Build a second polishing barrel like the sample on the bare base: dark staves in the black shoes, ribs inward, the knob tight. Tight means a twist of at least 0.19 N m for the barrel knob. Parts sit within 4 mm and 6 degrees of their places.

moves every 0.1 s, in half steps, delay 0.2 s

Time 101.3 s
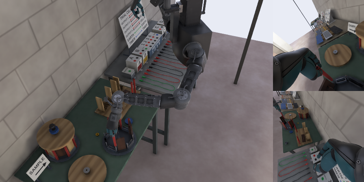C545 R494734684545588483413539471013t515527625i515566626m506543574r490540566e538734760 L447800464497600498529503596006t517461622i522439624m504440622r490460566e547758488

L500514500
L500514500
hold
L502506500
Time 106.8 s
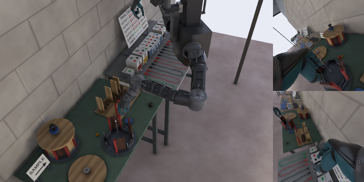C545 R494734684545588483413539471013t515527625i515566626m506543574r490540566e538733760 L466793502496600499576504565025t515474624i524433625m506433625r490460566e568754481

L528504625502568498500
L522510626502570498500
L521512628502570498500
L514516627502568498500
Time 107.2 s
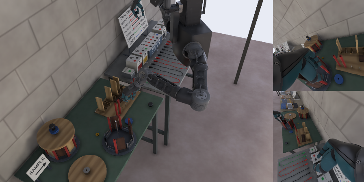C545 R494734684545588483413539471013t515527625i515566626m506543574r490540566e538733760 L471793523498600499596502529026t515474624i524433625m506433625r490460566e572753480

L510522626500564500500e446522516
L504528625500562500500e436524519
L500530625500558500500
L494536622500552500500
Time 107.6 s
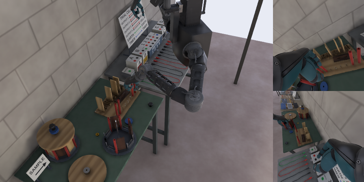C545 R494734684545588483413539471013t515527625i515566626m506543574r490540566e538733760 L475797552499600499597501476026t515474624i524433625m506433625r490460566e564757482

L489542621500546500500
L488548613500538500500
L488554599500532500500
L492560568502520500500
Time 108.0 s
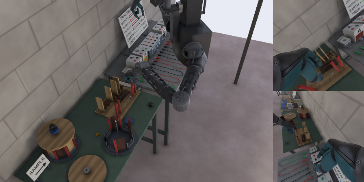C545 R494734684545588483413539471013t515527625i515566626m506543574r490540566e538733760 L474803574500600499584500446026t515474624i524433625m506433625r490460566e548765489

L498562539502510500500
L500554514500504500500
L501540504
L500522500e502502500
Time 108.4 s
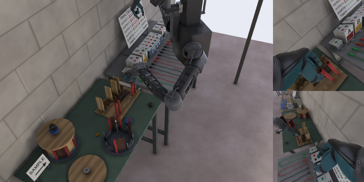C545 R494734684545588483413539471013t515527625i515566626m506543574r490540566e538733760 L472817590500600499574499433026t515474624i524433625m506433625r490460566e539773498

L500508498
hold
hold
Lt500496500i498502500m499502500
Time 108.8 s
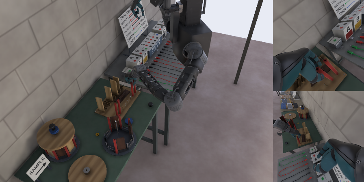C545 R494734684545588483413539471013t515527625i515566626m506543574r490540566e538733760 L472821590500600499574500433026t515474624i524433625m506433625r490460566e539774498

Lt500492499i499505499m499505498
Lt501490498
Lt501490498i500505499m499505498
Lt501491498i499505499m499505498
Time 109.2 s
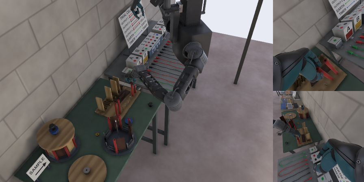C545 R494734684545588483413539471013t515527625i515566626m506543574r490540566e538733760 L472821590500600499574500433017t515469624i522436625m505436624r490460566e539774498

Lt501492498i499505498
Lt501490497m499504498
Li499505499m499504498
Li500505499
